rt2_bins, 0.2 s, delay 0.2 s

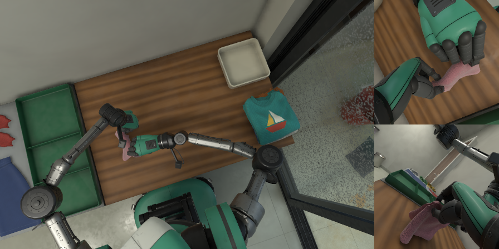R 430 37 122, 16 66 -73, 0 74 67, 0, tips 13 38 123, 16 59 125, 6 45 62, -10 43 56, -22 42 51. L 526 48 120, -1 55 -84, 1 84 55, 2, tips 17 -31 126, 22 -52 126, 6 -45 63, -10 -43 56, -22 -42 51. Base. Camera 301 -155 1164, 16 -5 -99, -32 -95 0

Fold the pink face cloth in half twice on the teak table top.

0 128 118 125 128 128 128 255 128 128 128 128 128 128 128 128 128 128 128 128 128 128 128 128 119 125 128 128 128 255 128 128 128 128 128 128 128 128 128 128 128 128 128 128 128 128 128 128
